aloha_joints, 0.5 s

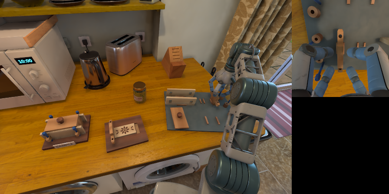R joints 8 -8 40 53 -4 87 -60, 707 -17 101, 0 0 -100, 44 90 0, 48, tips 0 -34 158, 33 0 157, 0 33 158, -33 0 157. Torso joints 595. Base. Head 21 45. Camera 16 192 624, 66 25 -71, 36 -93 0
[0.143, -0.144, 0.691, 0.926, -0.065, 1.524, -1.046, 0.30, 0.000, -0.034, 0.158, 0.033, 0.000, 0.157, 0.000, 0.033, 0.158, -0.033, 0.000, 0.157, 0.595, 0.000, 0.000, 0.000, 0.367, 0.784]

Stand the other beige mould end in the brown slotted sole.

[0.156, -0.168, 0.683, 1.006, -0.025, 1.450, -1.074, 0.22, 0.000, -0.025, 0.158, 0.026, 0.000, 0.157, 0.000, 0.027, 0.158, -0.027, 0.000, 0.157, 0.595, 0.000, 0.000, 0.000, 0.367, 0.784]
